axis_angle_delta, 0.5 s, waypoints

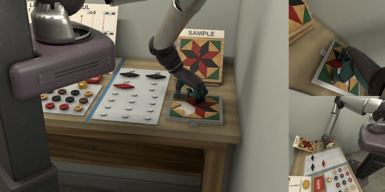R 533 9 7, 0 0 -100, 61 -79 0, 22, tips 17 21 107, 17 72 108, 6 44 74, -10 41 64, -22 40 57. Base. Camera -315 -735 608, 57 68 -46, 76 -65 0

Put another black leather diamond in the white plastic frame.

position: -0.3 0.5 1.0; rotation: -0.45 -0.68 0.58 0.9; gripper: 2.2; thumb: 0.0 -0.1 0.0; index: -0.1 0.0 0.0; middle: 0.0 0.0 0.1; ring: 0.0 0.0 0.0; little: 0.1 -0.1 0.2
base: 0.0 0.0 0.0
